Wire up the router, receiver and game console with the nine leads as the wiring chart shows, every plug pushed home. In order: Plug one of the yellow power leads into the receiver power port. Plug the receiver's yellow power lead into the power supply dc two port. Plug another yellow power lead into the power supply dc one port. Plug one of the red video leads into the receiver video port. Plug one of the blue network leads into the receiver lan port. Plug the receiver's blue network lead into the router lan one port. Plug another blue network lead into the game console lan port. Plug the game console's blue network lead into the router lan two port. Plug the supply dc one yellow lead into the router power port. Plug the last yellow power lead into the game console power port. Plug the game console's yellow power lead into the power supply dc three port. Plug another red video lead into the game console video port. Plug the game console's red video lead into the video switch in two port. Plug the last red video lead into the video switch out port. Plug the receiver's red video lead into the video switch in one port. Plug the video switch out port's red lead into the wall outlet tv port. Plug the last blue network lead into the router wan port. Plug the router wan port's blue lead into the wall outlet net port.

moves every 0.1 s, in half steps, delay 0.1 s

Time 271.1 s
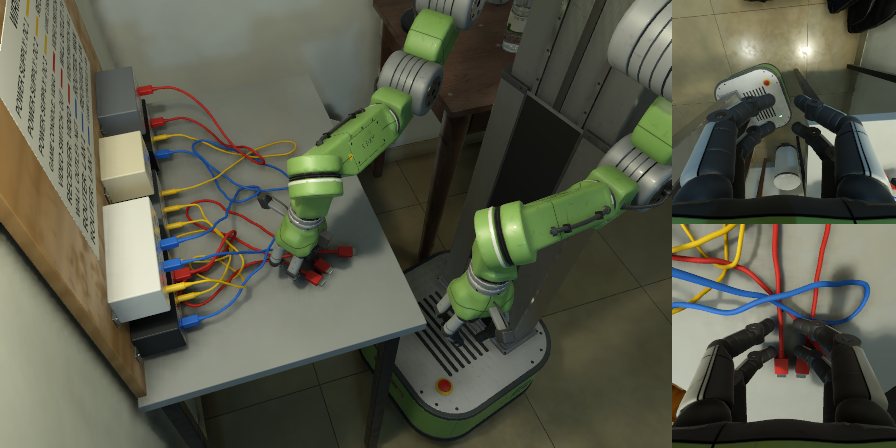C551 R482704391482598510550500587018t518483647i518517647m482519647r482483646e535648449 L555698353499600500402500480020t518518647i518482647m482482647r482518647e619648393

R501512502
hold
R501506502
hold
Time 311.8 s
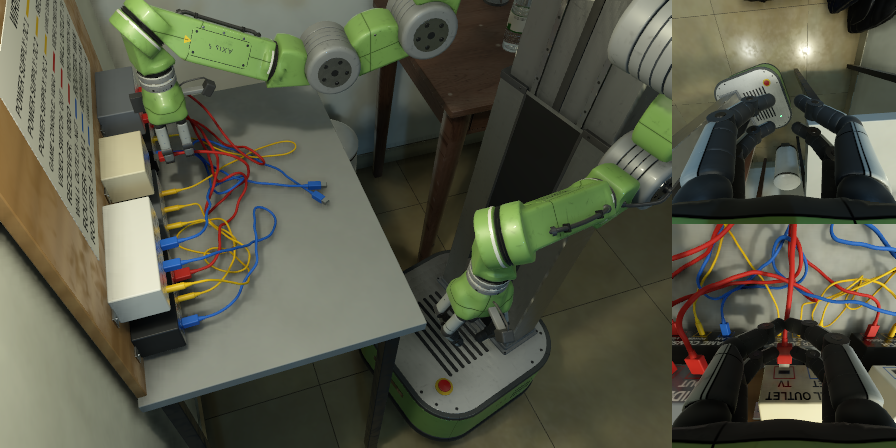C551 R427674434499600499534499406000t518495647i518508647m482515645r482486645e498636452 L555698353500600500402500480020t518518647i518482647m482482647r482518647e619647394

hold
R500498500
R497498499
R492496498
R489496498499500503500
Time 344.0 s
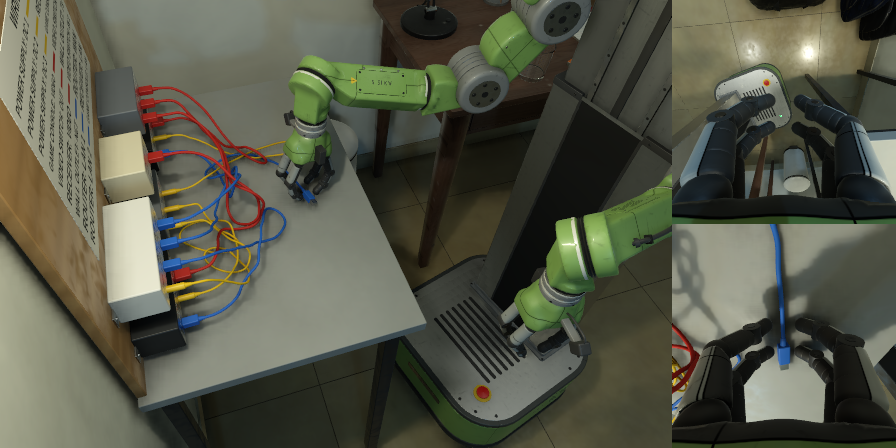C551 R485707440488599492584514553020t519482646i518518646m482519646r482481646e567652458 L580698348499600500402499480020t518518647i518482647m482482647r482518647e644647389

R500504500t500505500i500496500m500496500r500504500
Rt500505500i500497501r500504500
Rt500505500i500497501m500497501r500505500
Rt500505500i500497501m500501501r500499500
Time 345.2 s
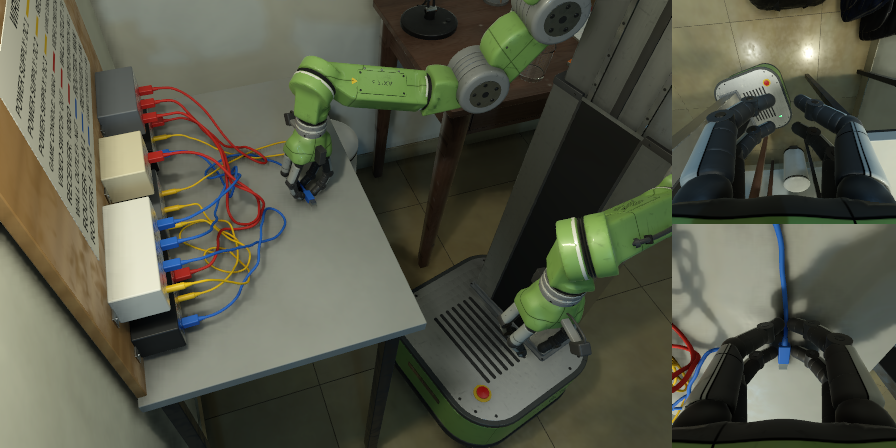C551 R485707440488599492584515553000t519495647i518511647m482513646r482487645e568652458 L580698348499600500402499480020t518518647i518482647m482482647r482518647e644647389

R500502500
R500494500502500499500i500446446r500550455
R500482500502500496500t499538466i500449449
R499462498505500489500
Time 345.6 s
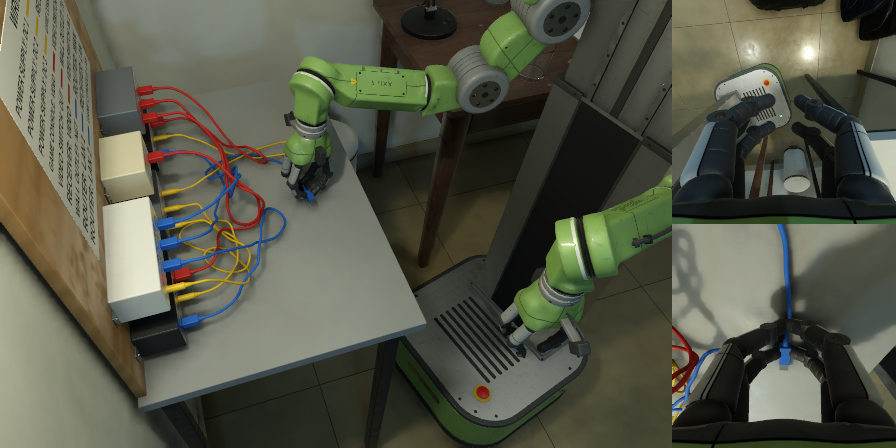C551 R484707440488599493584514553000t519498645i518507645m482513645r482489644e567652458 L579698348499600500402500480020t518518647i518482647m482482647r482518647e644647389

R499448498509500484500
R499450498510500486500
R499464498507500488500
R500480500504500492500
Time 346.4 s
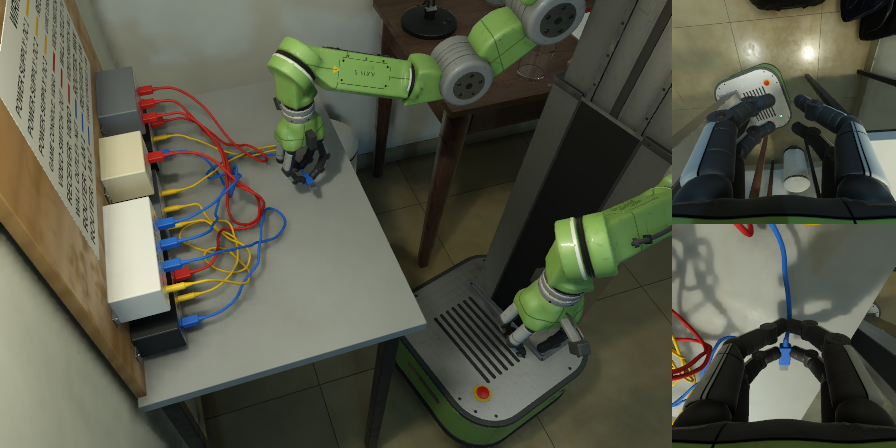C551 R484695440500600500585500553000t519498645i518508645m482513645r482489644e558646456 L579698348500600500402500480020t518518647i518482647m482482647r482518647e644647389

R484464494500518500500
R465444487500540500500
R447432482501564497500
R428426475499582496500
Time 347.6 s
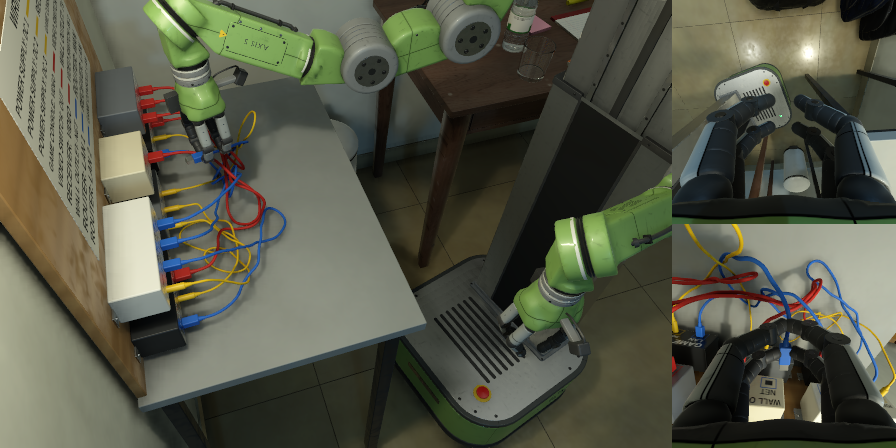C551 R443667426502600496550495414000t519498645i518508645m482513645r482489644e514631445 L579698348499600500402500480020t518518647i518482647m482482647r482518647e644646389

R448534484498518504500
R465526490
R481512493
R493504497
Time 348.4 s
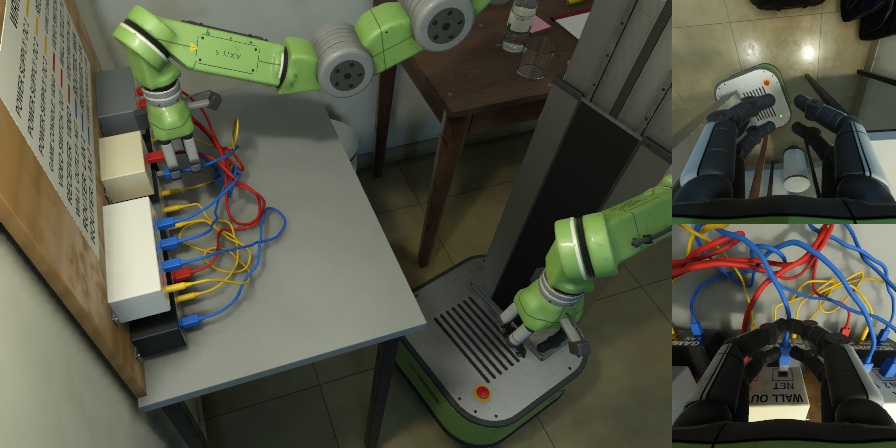C551 R431674422501600494539495408000t519498645i518508645m482513645r482489644e504631443 L579698348500600500402500480020t518518647i518482647m482482647r482518647e644646389

R496498498
R493498497501502502500
R492498498
R491498497
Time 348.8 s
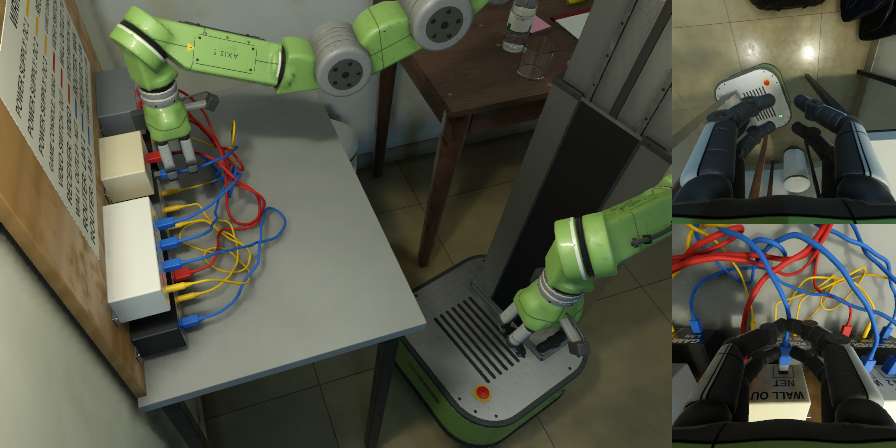C551 R430674422500600495538495408000t519498645i518508645m482513645r482489644e503630442 L579698348500600500402500480020t518518647i518482647m482482647r482518647e644646389

R488498496
R492498496
R496496498t501540465
hold
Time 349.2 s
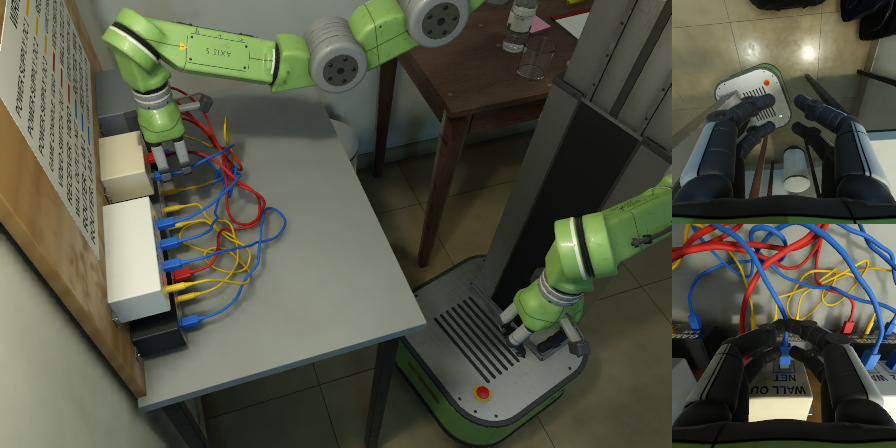C551 R427674421500600495538495408000t518497646i518507645m482513645r482489644e501628442 L579698348500600500402500480020t518518647i518482647m482482647r482518647e644646389

R500496500
R502496499498500501500
hold
R503498501i500450450
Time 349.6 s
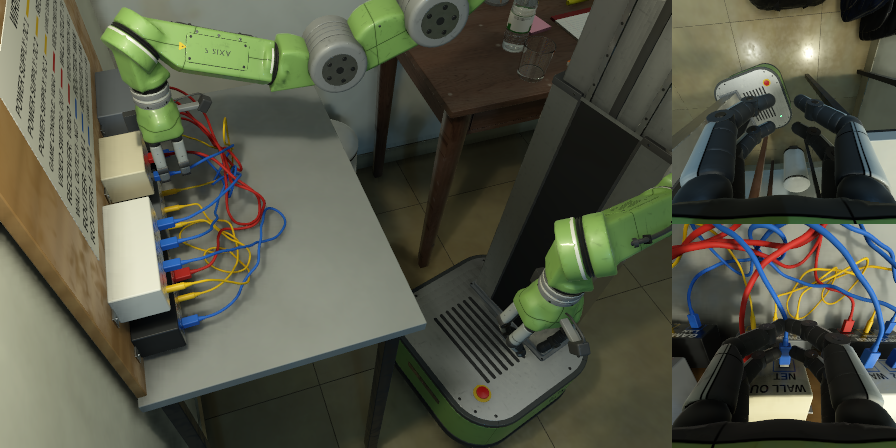C551 R427674421500600494538495408000t518497646i518507645m482513645r482489644e501628442 L579698348500600500402500480020t518518647i518482647m482482647r482518647e644646389

hold
hold
hold
R504496499
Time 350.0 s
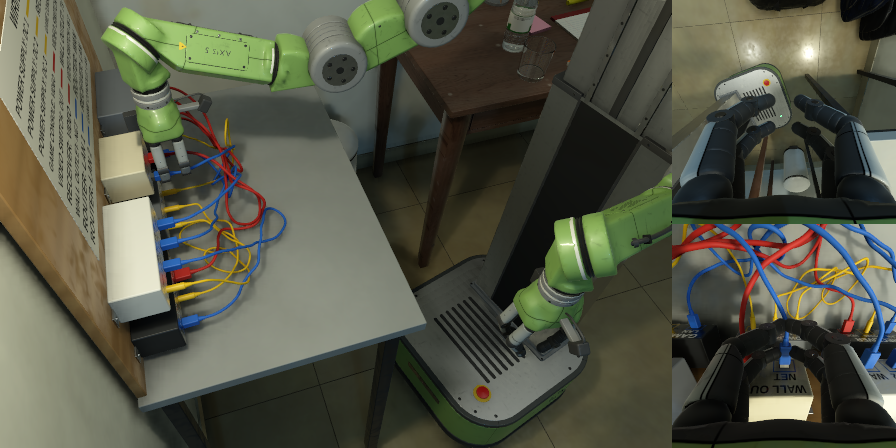C551 R427674421500600494538495408000t518497646i518507645m482513645r482489644e501628442 L579698348500600500402500480020t518518647i518482647m482482647r482518647e644646389

hold
hold
hold
R499496498
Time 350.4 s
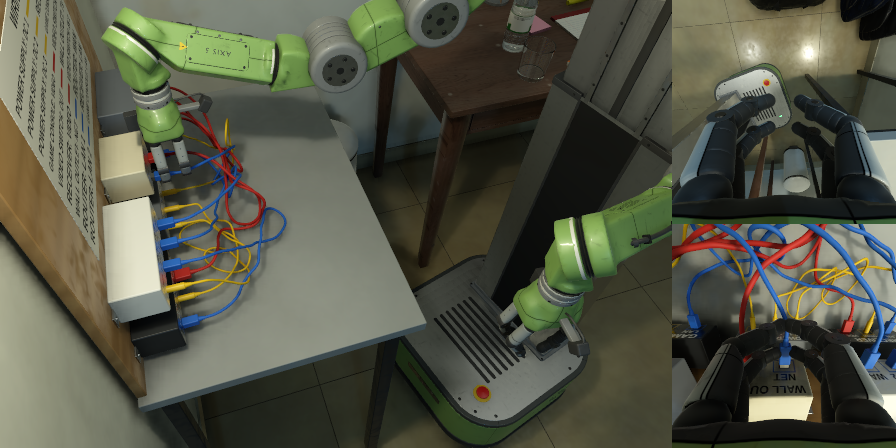C551 R427674421500600494538495408000t518497646i518507645m482513645r482489644e501628442 L579698348500600500402500480020t518518647i518482647m482482647r482518647e644646389

R496496498
R489496495
R484496494
R486496493
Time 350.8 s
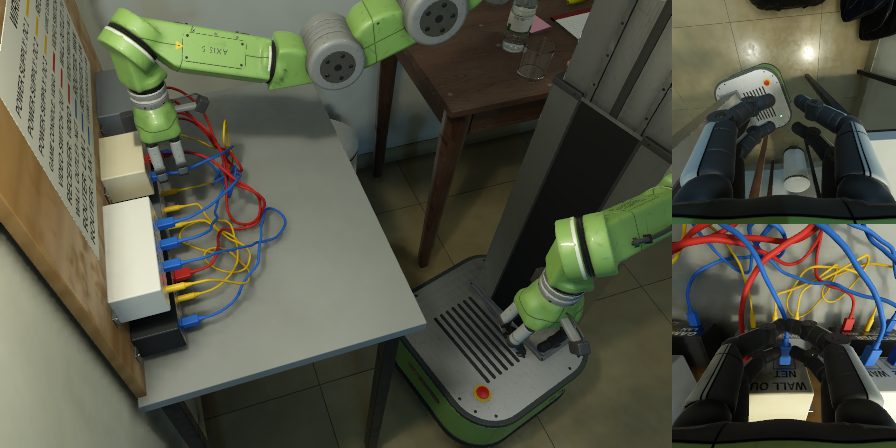C551 R426674421500600494538495408000t518497646i518507645m482513645r482489644e500627442 L579698348499600500402500480020t518518647i518482647m482482647r482518647e644646389

R489498495
R493498497
R497498499
R502498499
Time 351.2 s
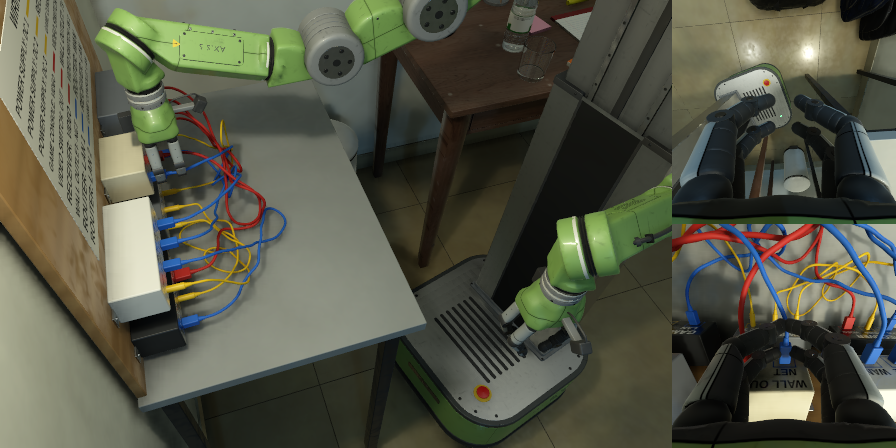C551 R425674420500600494538495408000t518497646i518507645m482513645r482489644e498625441 L580698348499600500402499480020t518518647i518482647m482482647r482518647e644647389

R506498501
hold
hold
hold
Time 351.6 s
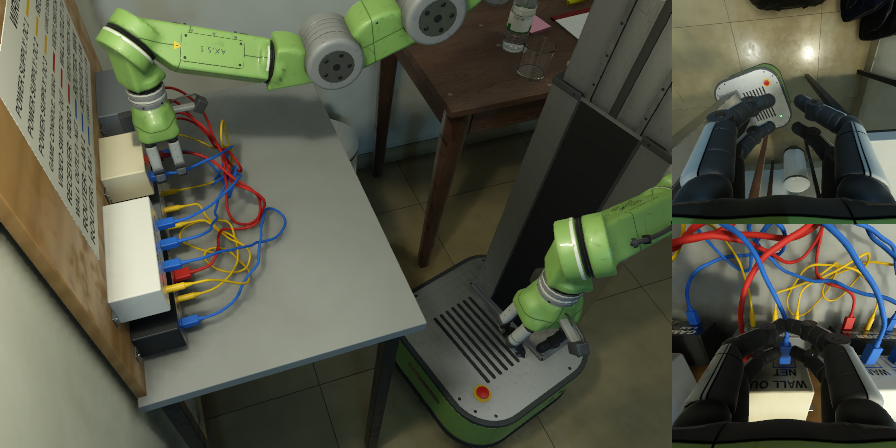C551 R425674421500600494538495408000t518497646i518507645m482513645r482489644e499626441 L579698348500600500402500480020t518518647i518482647m482482647r482518647e644647389

Rt500536470i500453456m500450458r500546461
Rt500518487i500471480m500467480r500530482
Rt500494499i500500498m500494498r500503499
Rt500485501i500512501m500506501r500492502
Rt500484502i500515503m500507501r500492502
Ri500516503m500506501r500492502
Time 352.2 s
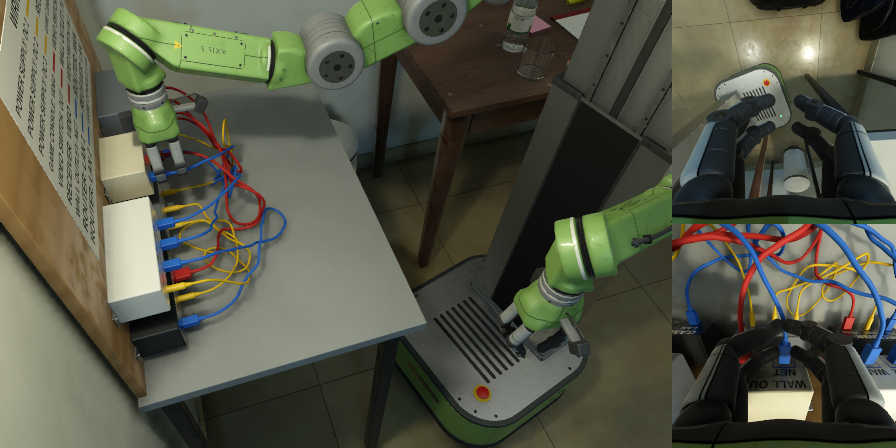C551 R426674420500600494538495408001t518491645i518508644m482515646r482486645e499626441 L579698348500600500402500480020t518518647i518482647m482482647r482518647e644646389

Rt500497501i500507502m500503501r500497501
Rt500501500i500501500m500501500
R504492499i500497500m500499500r500501500
R506486501
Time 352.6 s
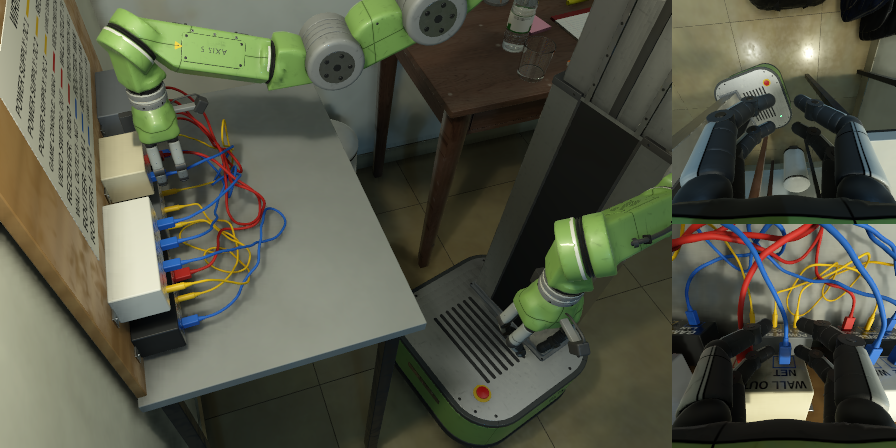C551 R426674420500600494538495408025t518481647i518522647m482520647r482480647e500626442 L579698348500600500402500480020t518518647i518482647m482482647r482518647e644646389

R516476506
R532464512
R547462527
R557468546502500499500
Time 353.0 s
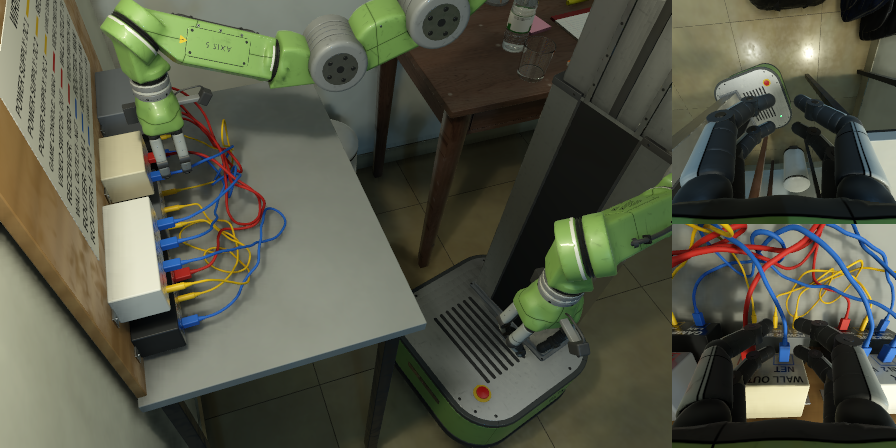C551 R429669422499600494538495408022t518481647i518519647m482519647r482481647e502628442 L579698348500600500402500480020t518518647i518482647m482482647r482518647e644646389

R558478572
R553486597503500498500
R547492610505500497500
R546494613
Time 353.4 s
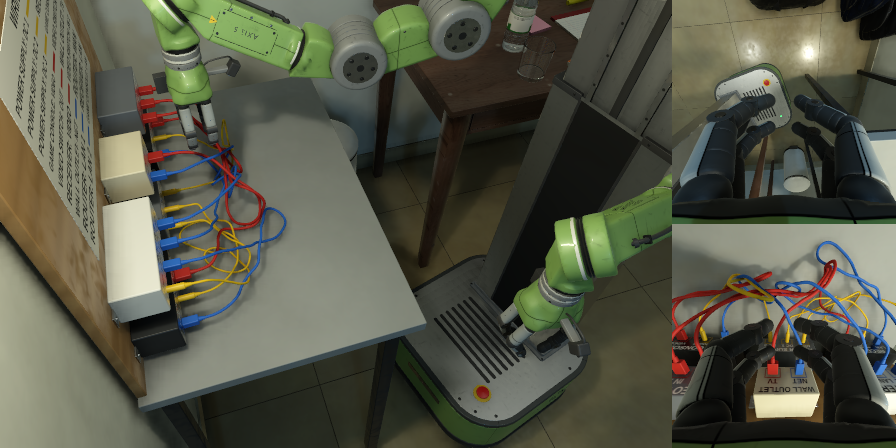C551 R441664440499600496538496407022t518481647i518519647m482519647r482481647e514630452 L579698348500600500402500480020t518518647i518482647m482482647r482518647e644646389

R545494614504500499500
R544494617506500498500
R545494614
R541494609503500498500
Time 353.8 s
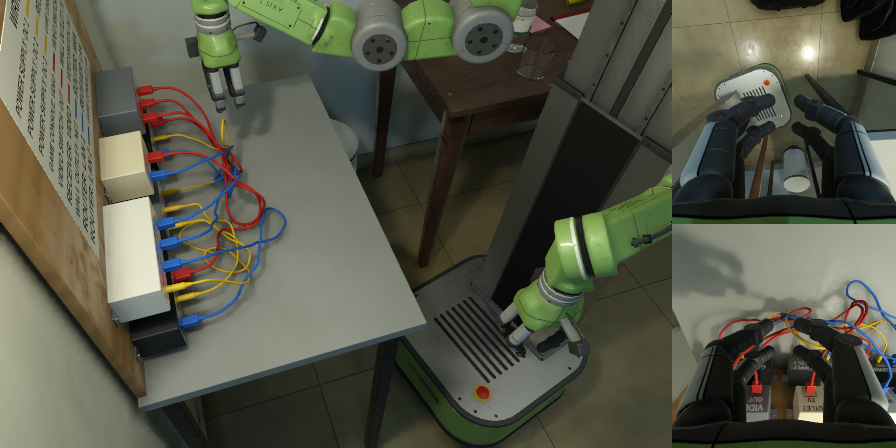C551 R450663464499600498538498407022t518481647i518519647m482519647r482481647e523628462 L579698348500600500402500480020t518518647i518482647m482482647r482518647e644647389

R535496592504500499500
R526496564
R516496535
R509498513
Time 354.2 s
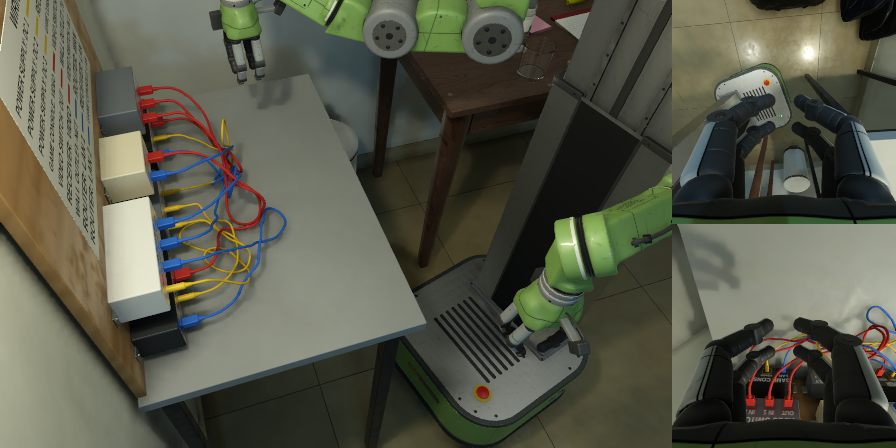C551 R457662482499600499538500407022t518481647i518519647m482519647r482481647e527627467 L579698348500600500402500480020t518518647i518482647m482482647r482518647e644647389

hold
R502498499e511456498
Re509456496
hold
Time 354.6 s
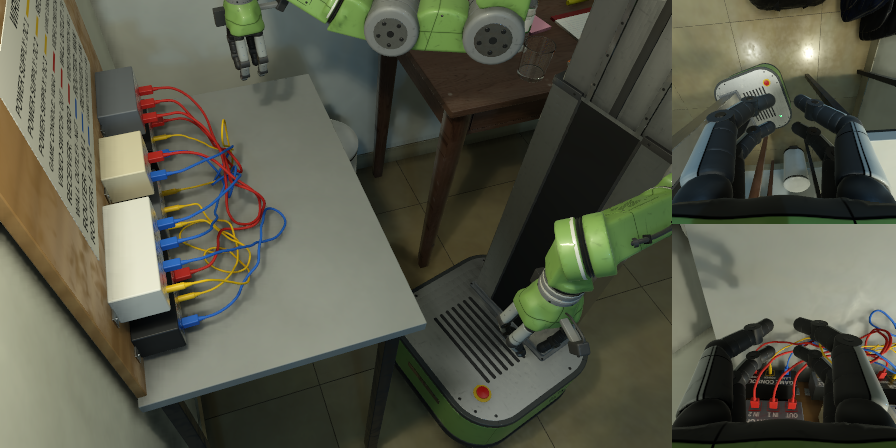C551 R457662482500600500538500407022t518481647i518519647m482519647r482481647e528627467 L579698348500600500402500480020t518518647i518482647m482482647r482518647e644647389

hold
hold
hold
hold
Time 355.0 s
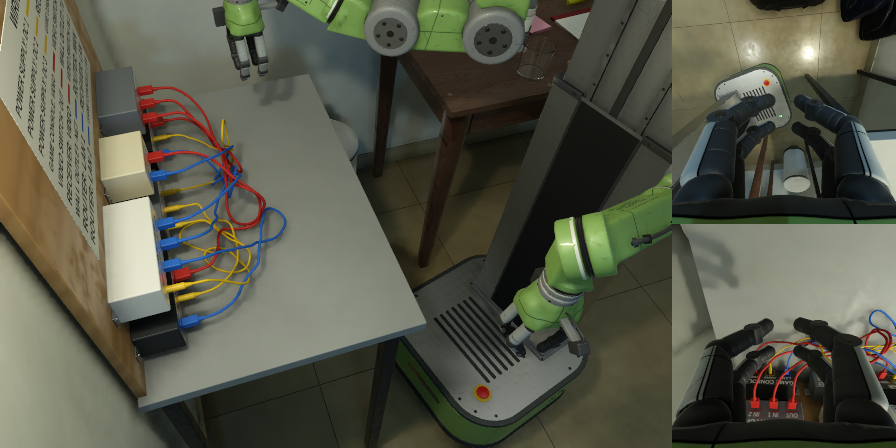C551 R457662483500600500538500407022t518481647i518519647m482519647r482481647e528627467 L579698348500600500402500480020t518518647i518482647m482482647r482518647e644647389

hold
hold
hold
hold
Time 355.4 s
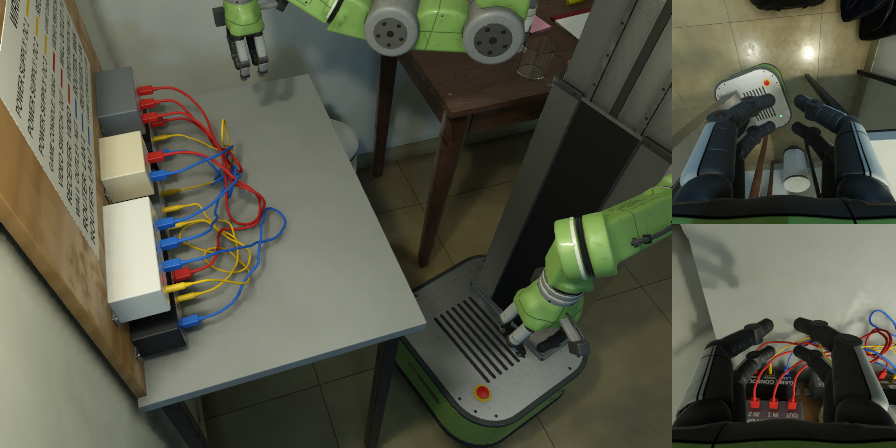C551 R457662483500600500538500407022t518481647i518519647m482519647r482481647e528627467 L579698348500600500402500480020t518518647i518482647m482482647r482518647e644647389

done
